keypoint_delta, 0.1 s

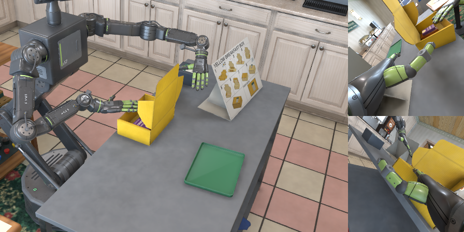R -143 1115 1524, 52 85 10, 82 -53 20, 92, tips 116 43 47, 26 145 94, 4 155 100, -16 145 98, -40 126 81. L 194 1027 1724, -1 98 -17, 8 17 98, 92, tips 116 -42 47, 27 -143 97, 4 -155 100, -18 -146 96, -39 -123 85. Base. Camera 1946, 5 58 81, 100 -8 0

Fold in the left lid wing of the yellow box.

R502514497503493507481516497t500500500i498488512m500499501r499501500l491500496 L501500499499500496500501505t500500500i500500500m500499498r500498498l499500500 B500500500
